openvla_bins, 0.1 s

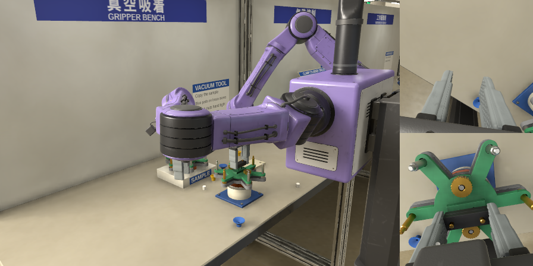R 145 109 1188, 3 96 29, 71 -22 67, 55. L -53 118 968, 3 96 28, 32 -28 91, 37. Base. Camera 585, -3 -96 -29

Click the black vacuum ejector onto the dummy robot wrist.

128 131 129 128 128 128 123 128 128 128 128 128 128 100 128 128 128
